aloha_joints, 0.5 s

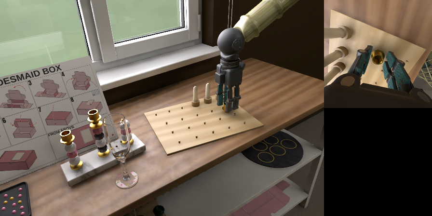R joints 122 58 34 124 90 59 -7, 579 -327 807, -1 0 -100, -90 43 1, 40. Torso joints 613. Camera 207 423 1286, 59 -62 -51, -75 -65 -8
[2.134, 1.015, 0.598, 2.163, 1.563, 1.022, -0.123, 0.36, 0.613]

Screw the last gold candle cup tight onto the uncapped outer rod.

[2.136, 1.017, 0.598, 2.162, 1.564, 1.023, -0.125, 0.12, 0.613]
